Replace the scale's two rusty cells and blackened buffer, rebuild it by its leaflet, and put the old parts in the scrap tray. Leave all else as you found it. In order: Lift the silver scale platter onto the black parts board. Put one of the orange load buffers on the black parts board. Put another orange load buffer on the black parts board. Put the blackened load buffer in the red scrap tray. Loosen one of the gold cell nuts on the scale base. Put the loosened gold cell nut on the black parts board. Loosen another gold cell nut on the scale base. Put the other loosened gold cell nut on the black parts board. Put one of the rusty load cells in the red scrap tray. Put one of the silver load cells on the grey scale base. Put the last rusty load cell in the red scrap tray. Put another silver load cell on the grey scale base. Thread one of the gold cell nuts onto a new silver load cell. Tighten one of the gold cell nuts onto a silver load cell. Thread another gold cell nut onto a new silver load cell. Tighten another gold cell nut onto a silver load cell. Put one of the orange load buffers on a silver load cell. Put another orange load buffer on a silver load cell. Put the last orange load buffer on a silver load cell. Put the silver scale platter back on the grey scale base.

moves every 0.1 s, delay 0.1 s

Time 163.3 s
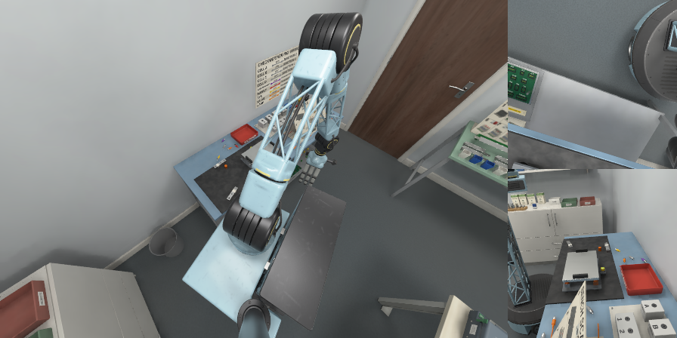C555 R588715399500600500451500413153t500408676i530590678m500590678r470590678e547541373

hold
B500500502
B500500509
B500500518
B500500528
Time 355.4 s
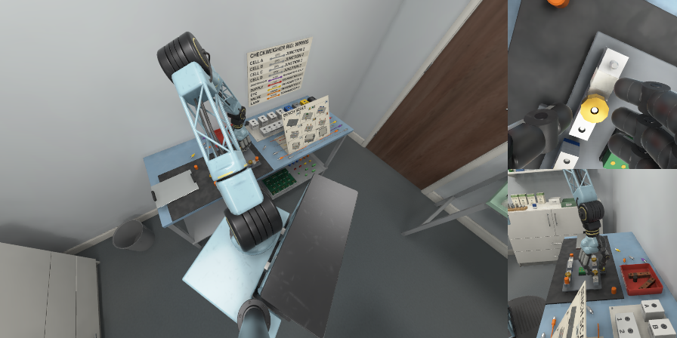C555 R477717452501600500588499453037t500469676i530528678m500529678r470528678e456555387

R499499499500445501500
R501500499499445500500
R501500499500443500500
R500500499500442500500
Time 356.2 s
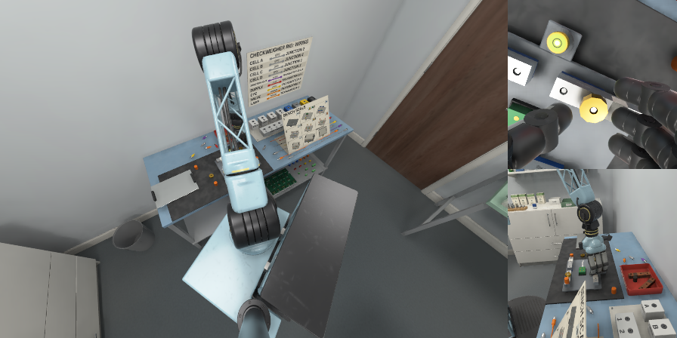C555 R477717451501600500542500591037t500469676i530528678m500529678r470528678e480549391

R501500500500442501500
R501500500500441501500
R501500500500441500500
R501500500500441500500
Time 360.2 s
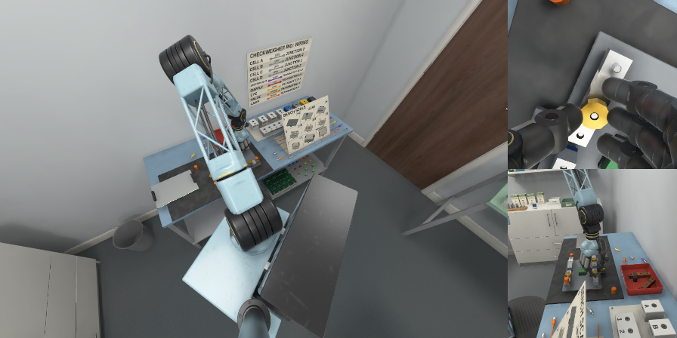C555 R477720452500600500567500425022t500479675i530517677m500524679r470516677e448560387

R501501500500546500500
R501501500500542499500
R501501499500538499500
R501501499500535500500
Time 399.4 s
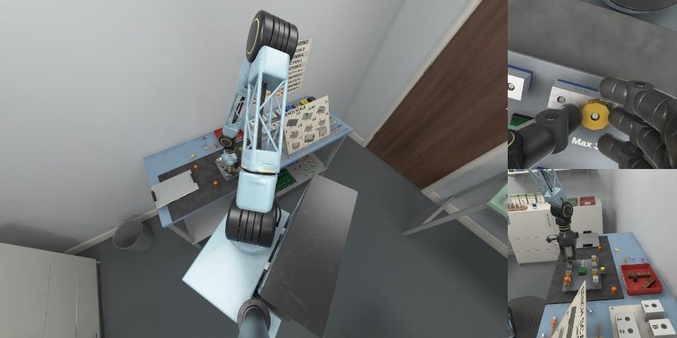C555 R469720407500600500418500443023t500479676i530514677m500525679r470517677e510544388

R500501499500551500500
R499501499500552500500
R499500499500554500500e472494495
R499500499500554500500
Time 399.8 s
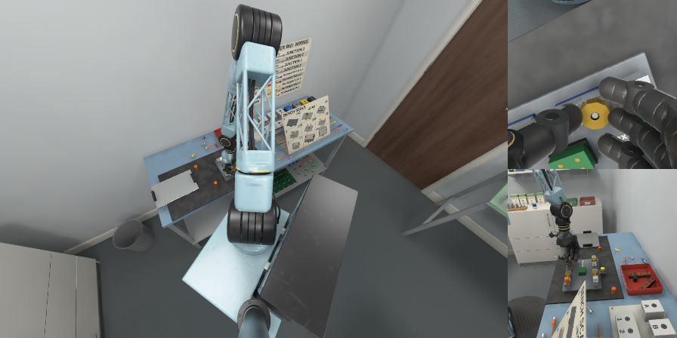C555 R469720407500600500401500512023t500479676i530514677m500525679r470517677e498541386

R499501499500554499500
R499501499500554499500
R499500500500554500500
R499500500500554500500
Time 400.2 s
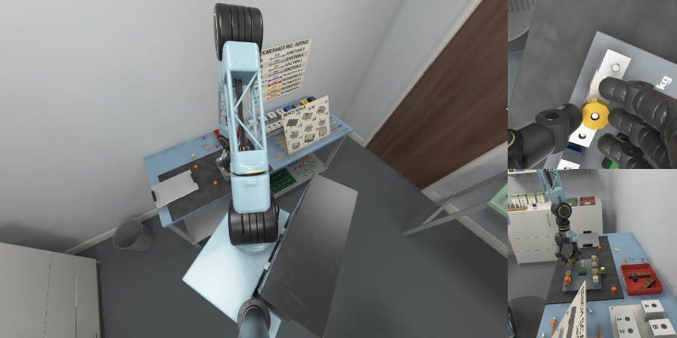C555 R469720406500600500437500578023t500479676i530514677m500525679r470517677e488539384

R499501500500554500500
R498501500500554500500
R499500501500554500500
R499500501500554500500
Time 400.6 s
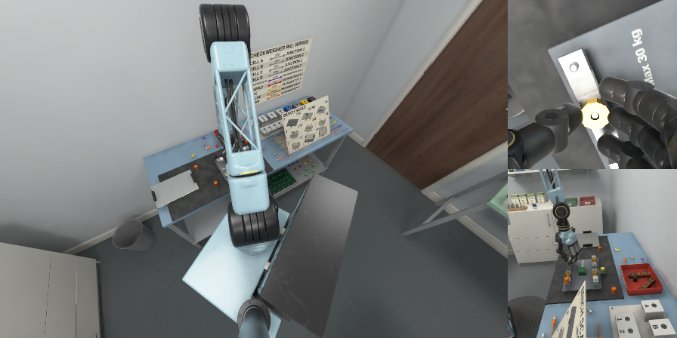C555 R469720406500600500509500600023t500479676i530514677m500525679r470517677e481539382

R499501501500554499500
R500501501501554499500
R500501501501554500500e487501497
R500500501501554500500
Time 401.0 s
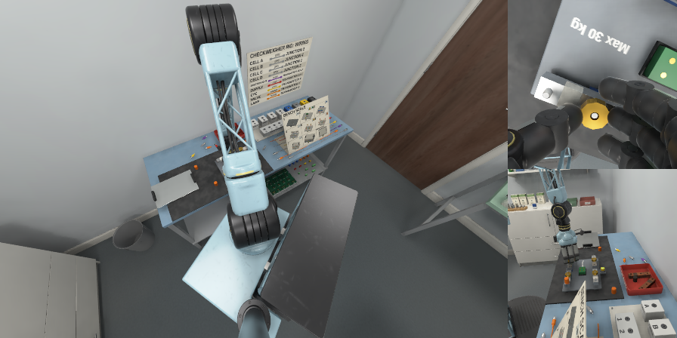C555 R468720406500600500576500565023t500479676i530514677m500525679r470517677e475539380

R500501501500554500500
R500501501500554500500
R501500501500554500500
R501500501500550500500e486502496
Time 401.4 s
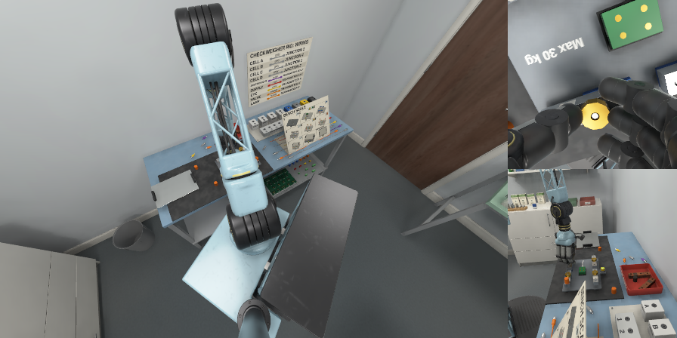C555 R468720407500600500600500494023t500479676i530514677m500525679r470517677e469539379

R501501501500545500500
R501501501500541499500
R501501500500537499500i500499500m500490497r500499500
R501501500500533500500e489502497
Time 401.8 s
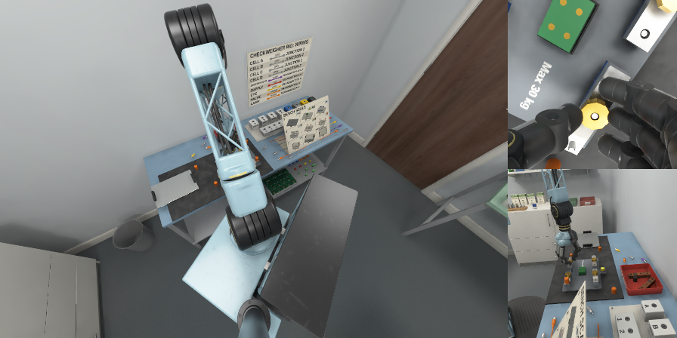C555 R468720407500600500577500436023t500479676i530514677m500525679r470517677e462540377

R501500500500529500500e493502499
R501500500500519500500
R500501499500508500500
R501501499500502500500
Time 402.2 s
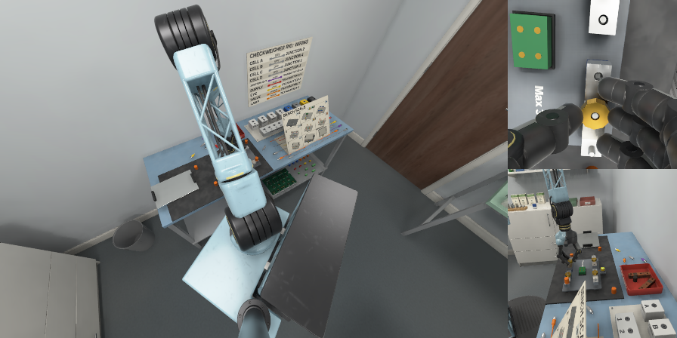C555 R468720407500600500551500414023t500479676i530513676m500525679r470516677e462540376

hold
R500500500500500500500
hold
hold
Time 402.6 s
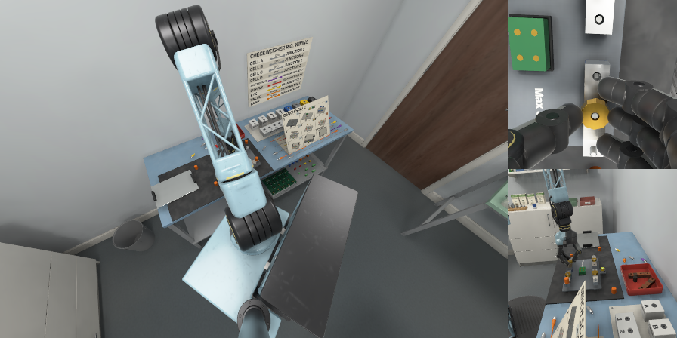C555 R468720407500600500550500413023t500479676i530513676m500525679r470516677e462540376

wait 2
Rt500507498
Rt500503499m500495499
Rt500499500m500500501
Ri500501500m500501500r500501500
Rt500499500
Rt500499500i500502500m500501499r500502500
Rt500498500i500503500m500501500r500503500
Rt500494499i500507500m500505499r500506500
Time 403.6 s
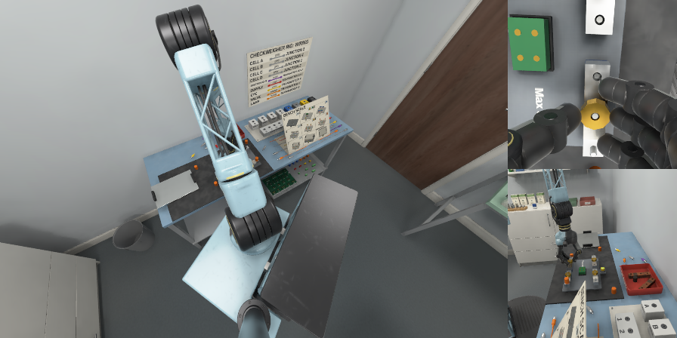C555 R468720407500600500550500414027t500477676i530515676m500527679r470517677e462540376

Rt500491500i500512501m500506499r500510501
Rt500493500m500503499
Rt500497500i500507501m500500499r500506501
Rm500498500
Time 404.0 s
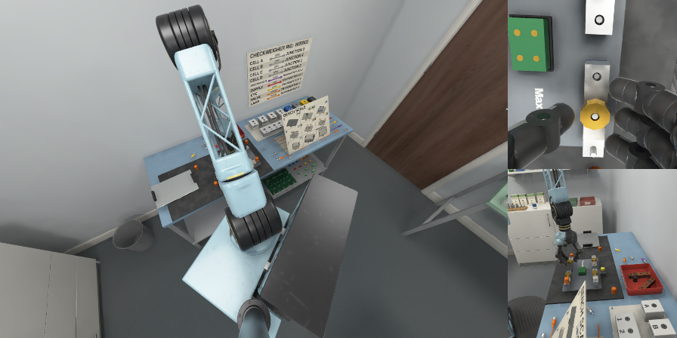C555 R468720407500600500550500414039t500469676i530526677m500532678r470526678e461540376

Rm500499500r500501500
R500494500t500501500i500500501m500497500r500499500
R499486500t500502500i500499500m500499500
R493482495500495500500t500505499i500498500m500498500r500497500
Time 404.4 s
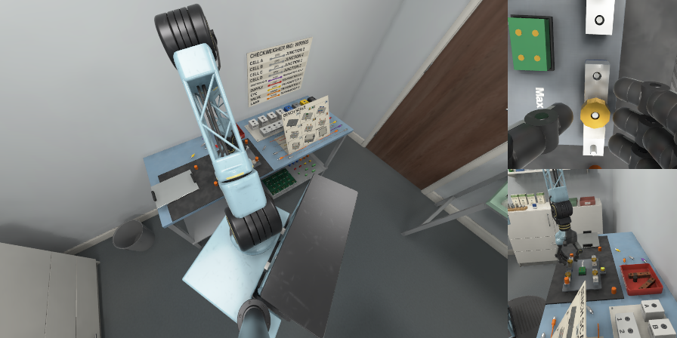C555 R468718407500600500550500414036t500470676i530527678m500529678r470527678e461538374

R483485488500488500500t500500501i500499500m500499500r500501500
R474491482500475500500t500499500m500498500r500501500
R467496478500460499500t500499500i500501500r500501500
R466498477500449499500
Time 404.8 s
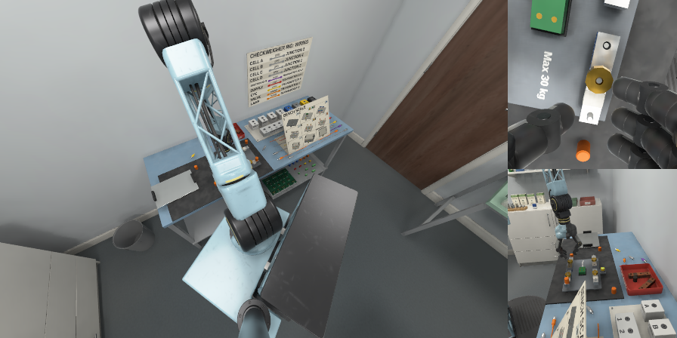C555 R459713401500600500576500435033t500471676i530526678m500527678r470527678e457534367

R465500476499444500500
R466502477499445500500
R466505477500449500500
R471510480500462500500
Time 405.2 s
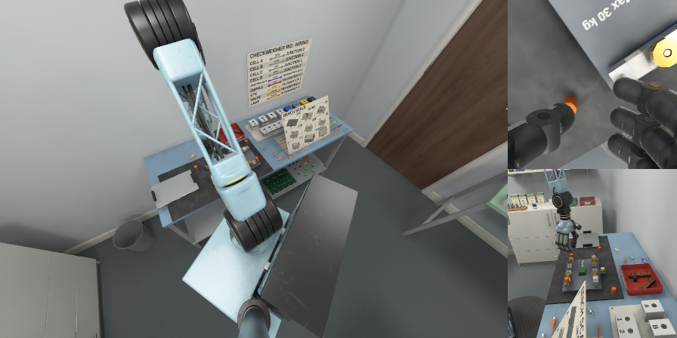C555 R445714391500600500600500506033t500471676i530527678m500527678r470527678e452533363

R479514486500478500500
R490513493499491501500
hold
R500501499
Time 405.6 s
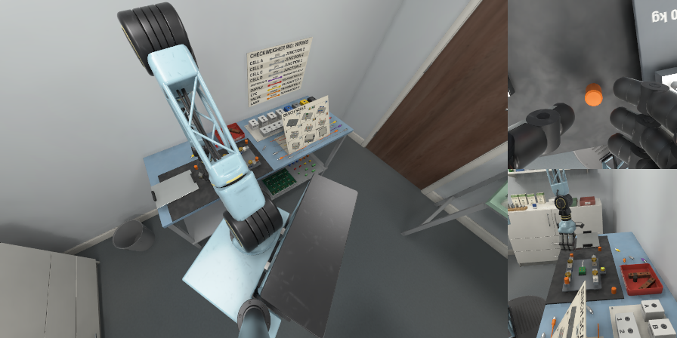C555 R440719387500600500596500526033t500471676i530527678m500527678r470527678e449537365

hold
hold
R500507500
R500516499501500500500
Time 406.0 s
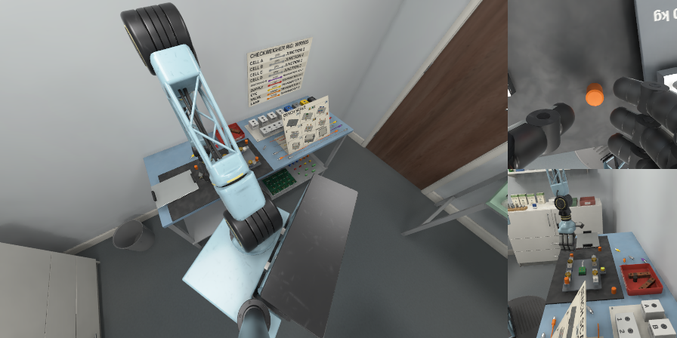C555 R439719387500600500597500526033t500471676i530527678m500527678r470527678e449537366

R499526499
R499530499t500501500i500498500m500498500r500499500
R500526500500500500500t500505500i500495500m500495500r500495500
R501518500t500508500i500492500m500492500r500492500
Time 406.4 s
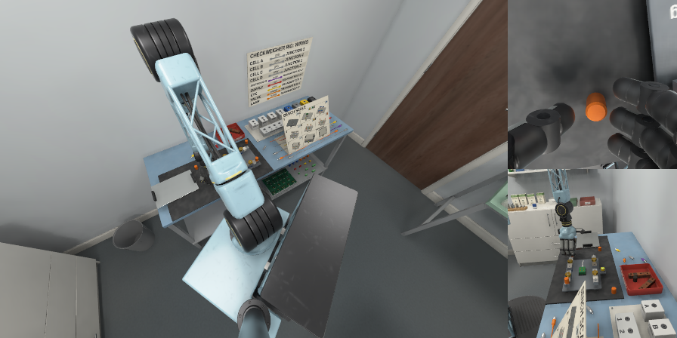C555 R439730387500600500596500526030t500472676i530525678m500525678r470526678e446547374

Rt500510500i500494500m500494500r500490500
R500502499t500502500i500499500m500498500r500499500
Rt500504498i500498499m500497499r500499499
Rt500505498i500497499m500495498r500499499
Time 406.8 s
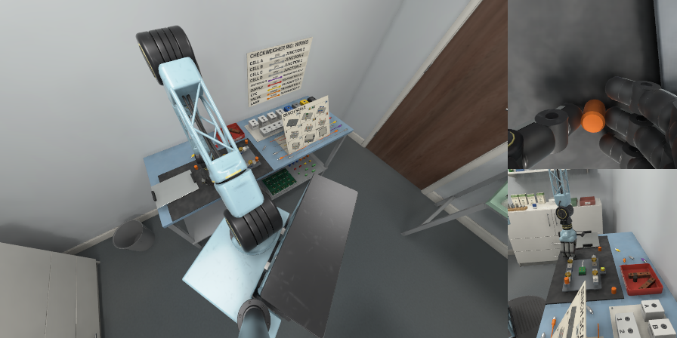C555 R439732387500600500596500526020t500478676i530520678m500522678r470520678e446548376

Rt500505498
R500496500t500505498i500497499m500494498r500498499
R500490500500499500500
R501483500500493500500m500493498
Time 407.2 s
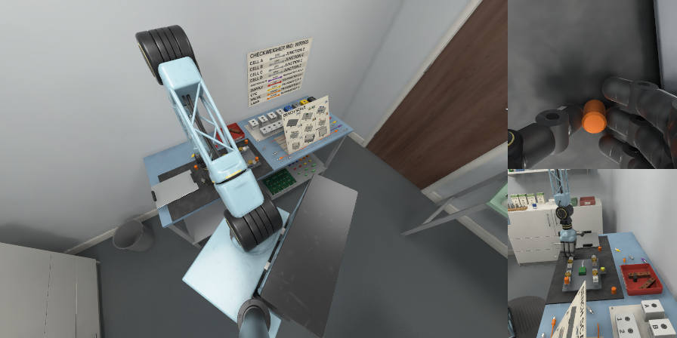C555 R439731387500600500596500527018t500480675i530517677m500521678r470518677e446547374

R502478501500482500500t500504499i500499500r500499500
R503476502500467499500
R503476503500455499500
R505478504499447499500
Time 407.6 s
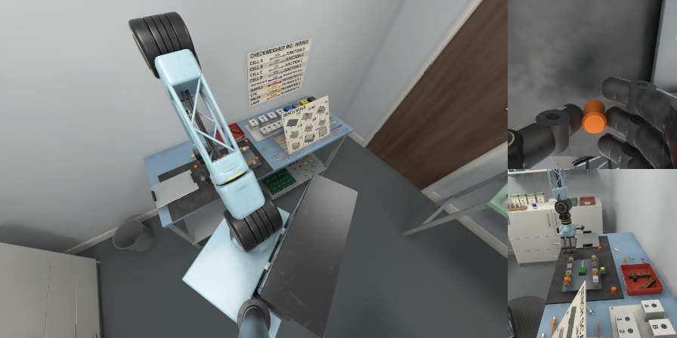C555 R440721387500600501577499563018t500480675i530516677m500521678r470517677e450539368

R508481505499445500500e528485500
R510485506499445500500e531488504
R511488507500445500500e531491506
R512490508500445500500
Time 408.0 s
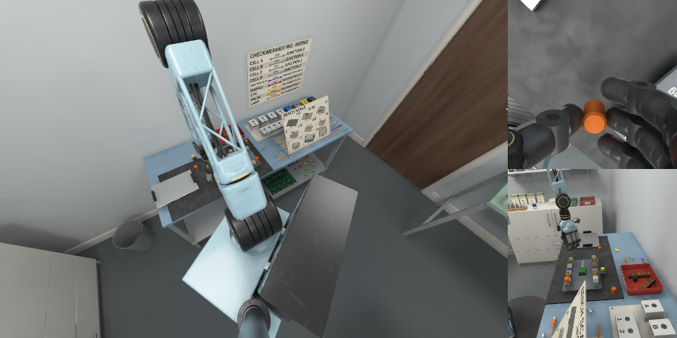C555 R444715390500600500510500599018t500480675i530516677m500521678r470517677e461533369

R514493509499445500500
R516496510499445500500
R516499511500445500500
R518500512500447500500
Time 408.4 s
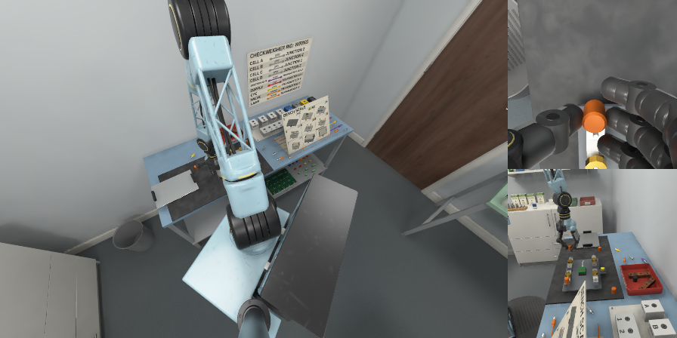C555 R450713394500600500437500577018t500480675i530516677m500521678r470517677e474533374

R519502513500450500500
R520504513500459500500
R517507511500473500500
R511506507500487500500
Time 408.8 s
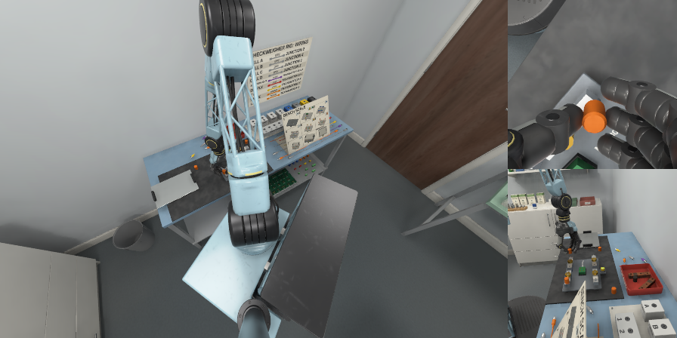C555 R457714399500600500405500530018t500480675i530516677m500521678r470517677e487535380

R505504504500496500500
R501501501
hold
hold
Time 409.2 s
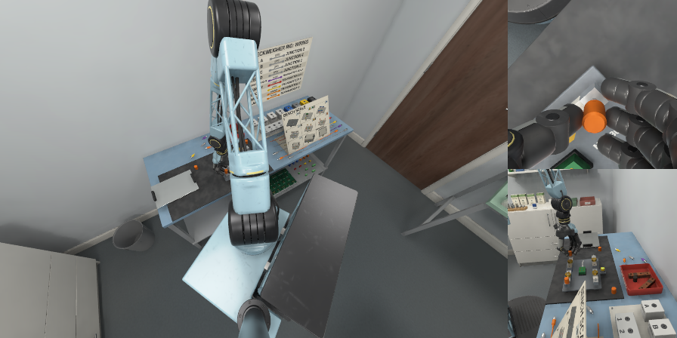C555 R459715400500600500404500526018t500480675i530516677m500521678r470517677e488536381

hold
R500502500500499500500
R500505500
R500506500e498505505
R499505500
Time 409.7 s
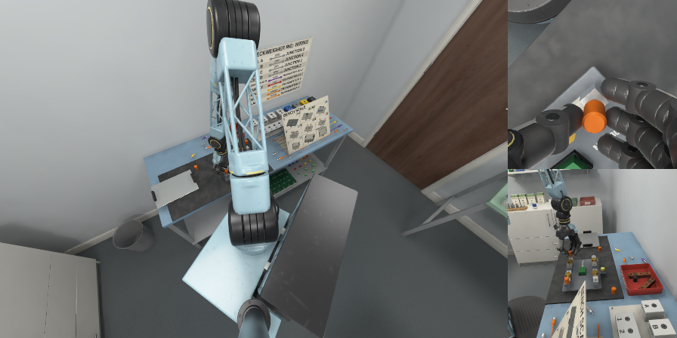C555 R459717400500600500403500525018t500480675i530516677m500521678r470517677e488537382

R500504500
R500504499
R500504499
R500504500
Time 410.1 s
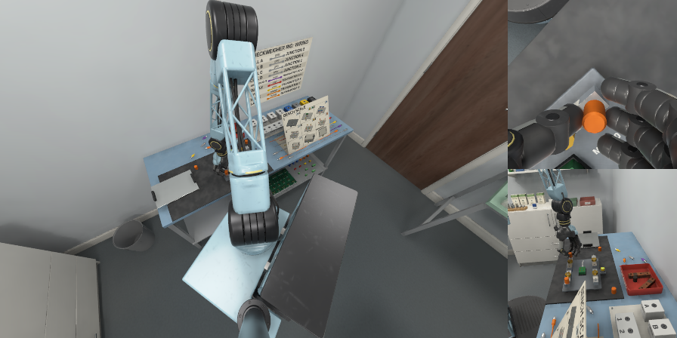C555 R458719400500600500403500525018t500480675i530516677m500521678r470517677e486539383

R500505500m500492497
R500505500t500503499m500494498
Rt500501500m500498500
R500501500t500499500m500501500
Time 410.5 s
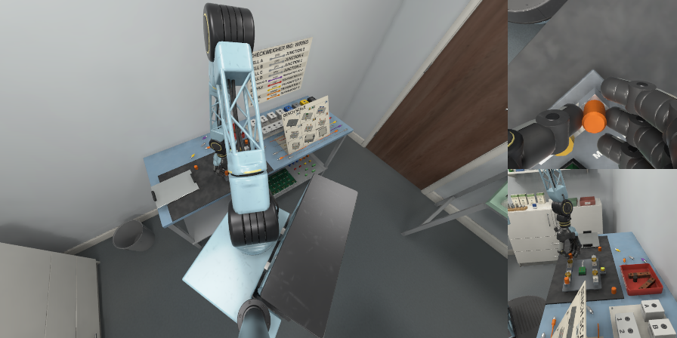C555 R459721400500600500403500526018t500480675i530516677m500521678r470517677e484540384

Ri500501500r500501500
Rt500499500i500502500m500501500r500502500
Rt500499500m500501500
Rt500497500i500504500m500503500r500504500
Rt500496500
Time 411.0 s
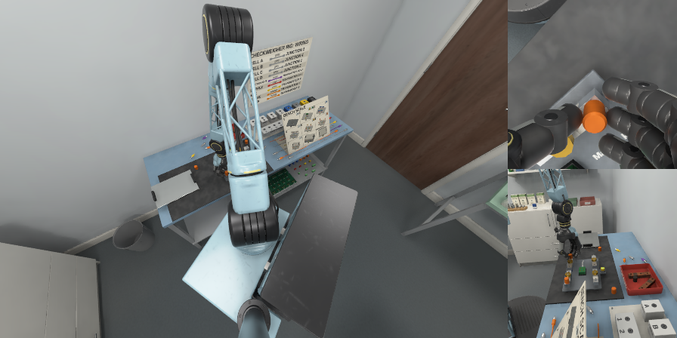C555 R458721400500600500403500526023t500478675i530518677m500524679r470519677e484540384

Ri500505500r500504500
Rt500497501i500504501r500503501
Ri500504501m500500499r500503501
hold
Rt500499500r500502501
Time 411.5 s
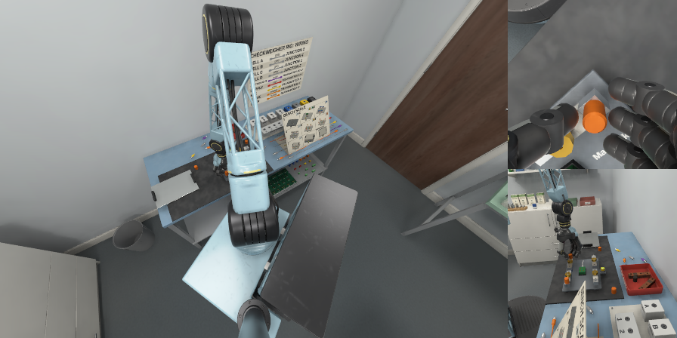C555 R458721400500600500403500526029t500473676i530524678m500525678r470525678e484540384

Rt500499500
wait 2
R500489500t500497500i500503501m500502501r500502500
R500478501
R504470508500501500500t500498500i500502500m500501500
R507471519500502500500
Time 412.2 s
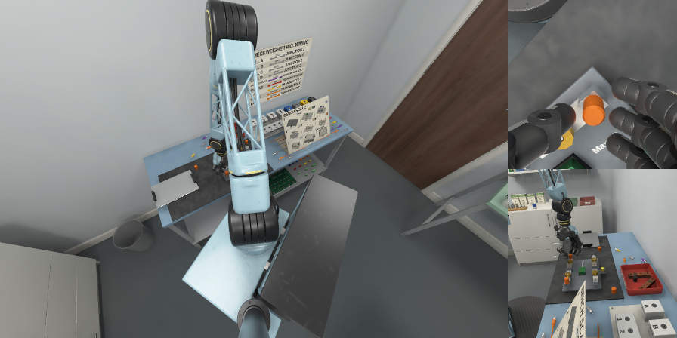C555 R459715400500600501403500526033t500471676i530527678m500527678r470526678e491535380

R513479538500505500500
R519487553499509500500
R522495562499513500500e540518516
R523499564500516500500e532520517
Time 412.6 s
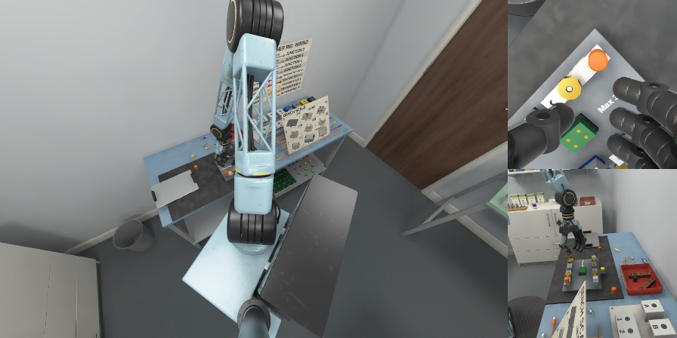C555 R465707420501600500407501537033t500471676i530527678m500527678r470527678e507537382

R523501563500518500500
R522500563501519500500
R522500564501519500500
R523500563501519500500
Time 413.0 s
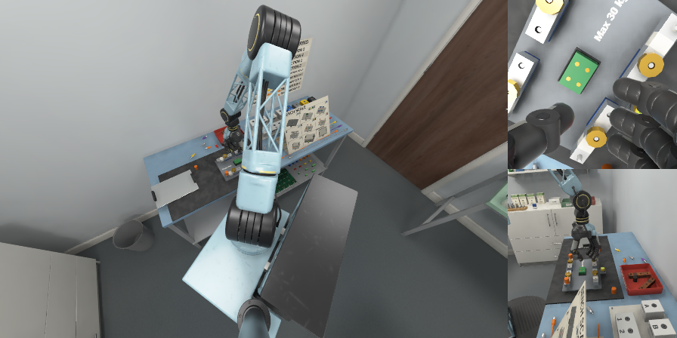C555 R473707442500600499418501557033t500471676i530527678m500527678r470527678e515546389

R522502563501518500500e511527518
R522505562501516500500e510530520
R521512557501512500500e507534522
R518520549501509500500e503536522
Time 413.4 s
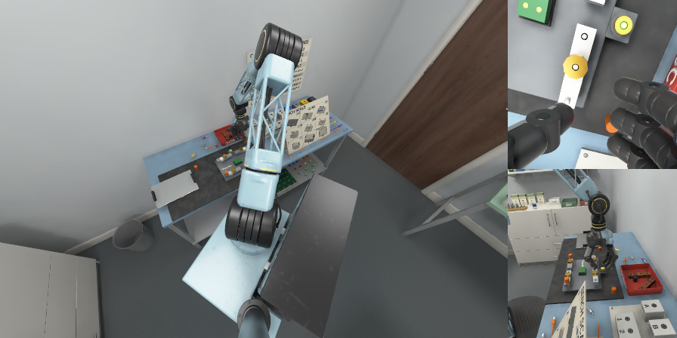C555 R482708468500600499434501575033t500471676i530527678m500527678r470527678e520559398

R512526532e500532518
R505525516502502499500e498522512
R501515504e498511506
R500506500e498503502
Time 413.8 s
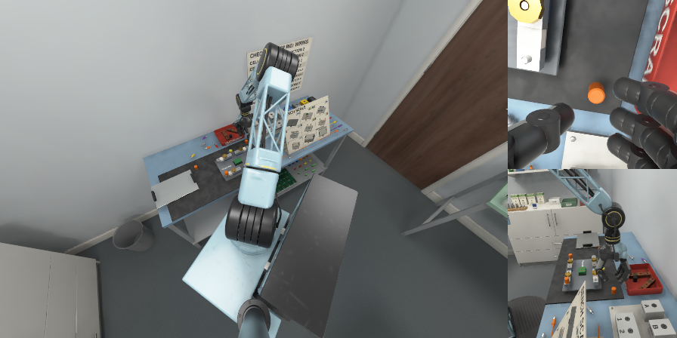C555 R486717480500600499439501579033t500471676i530527678m500527678r470527678e520569403

R500500500501500500500e499499500
Re499499500
hold
R500504499500503500500
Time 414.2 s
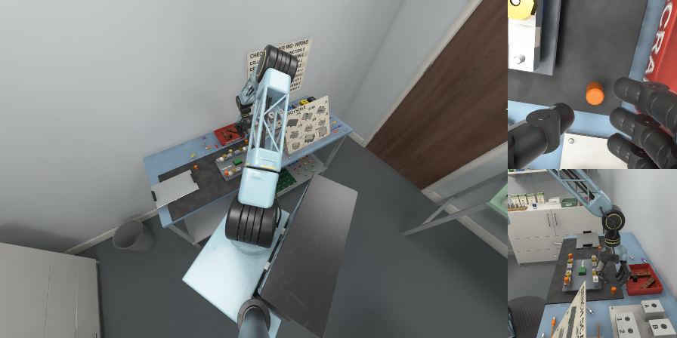C555 R487718480500600500439500579033t500471676i530527678m500527678r470527678e520569403

R499512500500507500500
R499521500500510500500
R499528500500508500500
R500528500500505500500t500504500i500497500m500497500r500496500
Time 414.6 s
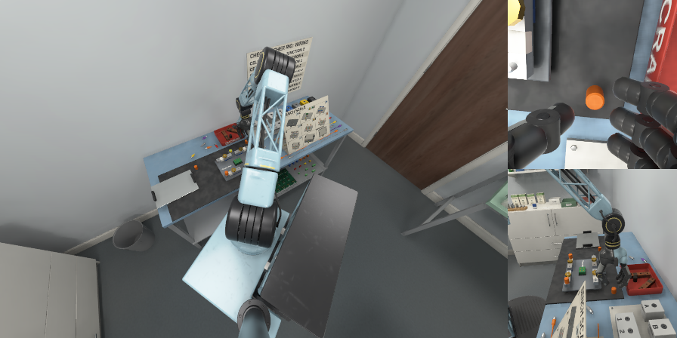C555 R486724480500600500447500585033t500471676i530527678m500527678r470527678e517573406

R501523500t500507500i500494500m500494500r500493500
R499514499t500510500i500491500m500491500r500490500
R500506499t500505500i500495500m500495500r500495500
Rt500505500i500495500m500495500r500495500
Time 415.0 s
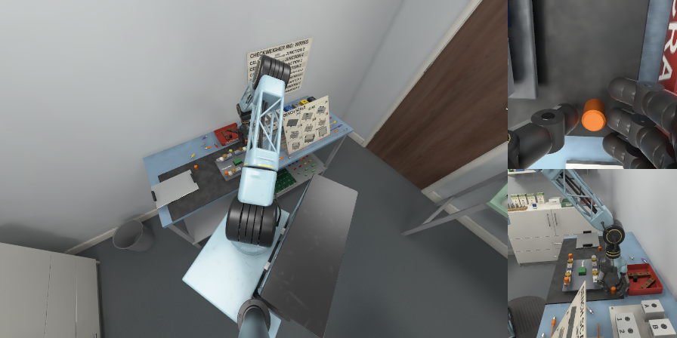C555 R486732480500600500449500586020t500478676i530520678m500521678r470519678e516578408

Rt500501500i500501500m500499500r500499500
Rt500504499i500499500m500497499r500498499
R500499500t500507497i500498499m500495498r500498498
R500494500t500508497r500497499
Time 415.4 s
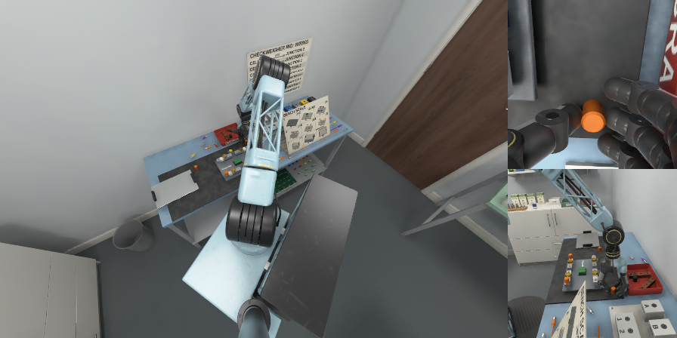C555 R486732480500600500449500586019t500479676i530519678m500521679r470516678e516578408

R500485499500502500500i500497499m500493498
R500472497500508500500r500498500
R500461493500516500500
R500460484500525500500m500491497e495461481
